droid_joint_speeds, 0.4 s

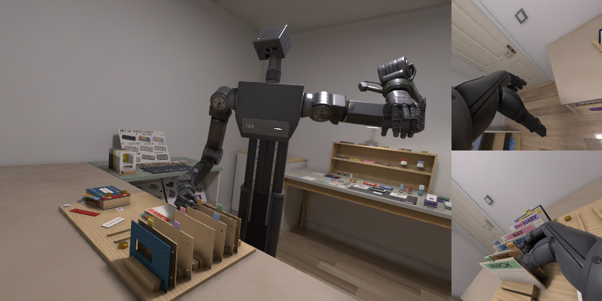R joints -29 12 4 105 112 -29 -21, 385 -165 110, 41 89 -18, 91 -42 0, 8, tips 12 29 104, 20 49 105, 5 49 106, -8 34 55, -18 33 50. L joints -45 82 68 133 80 -81 36, 395 361 419, 0 0 -100, -100 0 0, 81, tips 13 10 103, 18 -89 104, 3 -90 105, -11 -90 102, -24 -88 86. Torso joints 846. Base. Camera 1102 124 400, -96 -27 -12, -28 95 10

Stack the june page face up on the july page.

[0.01, 0.03, -0.04, 0.00, 0.05, 0.05, -0.03, 0.99, 0.000, 0.004, 0.000, 0.000, -0.005, 0.001, 0.000, -0.008, -0.002, 0.000, 0.000, 0.000, 0.000, 0.000, 0.000, 0.00, 0.00, 0.00, 0.00, 0.00, 0.00, 0.00, 0.00, 0.000, 0.000, 0.000, 0.000, 0.000, 0.000, 0.000, 0.000, 0.000, 0.000, 0.000, 0.000, 0.000, 0.000, 0.000, 0.000, 0.000, 0.000, 0.000]
